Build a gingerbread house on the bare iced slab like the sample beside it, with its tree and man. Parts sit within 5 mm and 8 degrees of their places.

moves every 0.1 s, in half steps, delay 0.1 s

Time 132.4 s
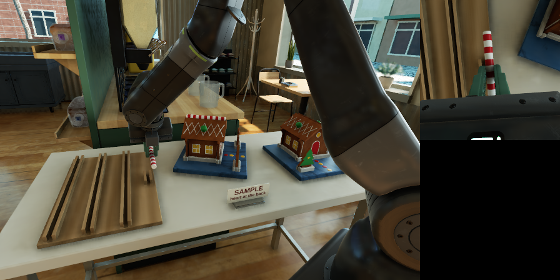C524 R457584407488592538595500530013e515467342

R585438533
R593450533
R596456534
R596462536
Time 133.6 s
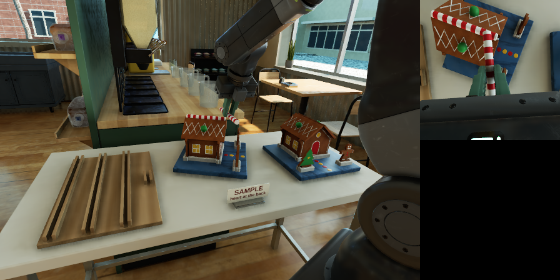C524 R520559430487591539595500530013e555451338

R601480537
R601480537
R601480537
R601482537
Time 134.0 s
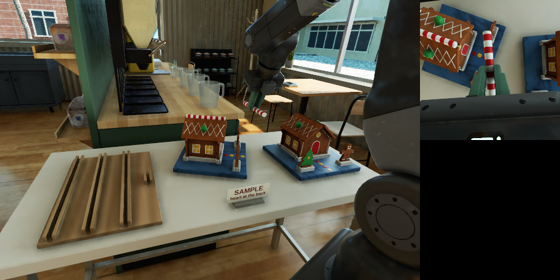C524 R541555438487591539595500530013e562450339

R601486537
R601488537
R601490537
R601494537
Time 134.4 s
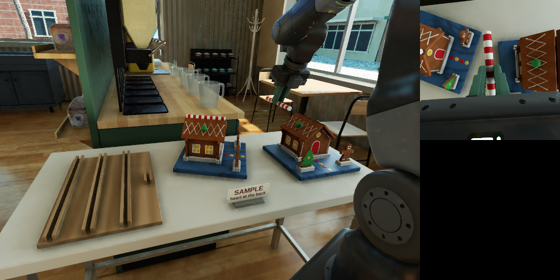C524 R563552447487591539595500530013e567451345

R601500537
R599510537
R594522535
R578536529
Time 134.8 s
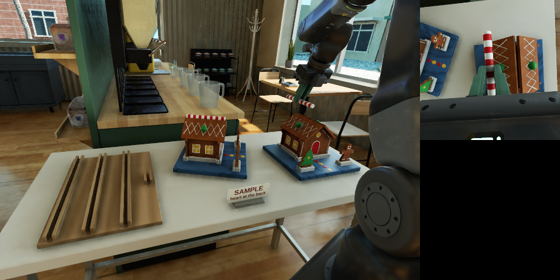C524 R584553455487591539595500530013e574455354

R558548518
R529548508
R511536501
R501520498
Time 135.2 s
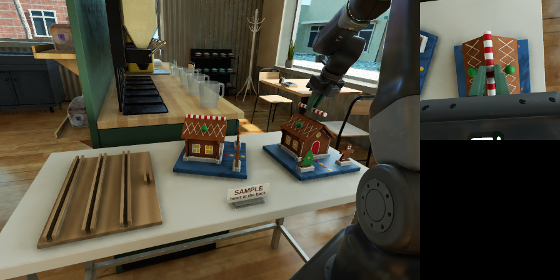C524 R595563458488591539595500530013e577459362

R499506498
hold
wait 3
R499498496
R496498495
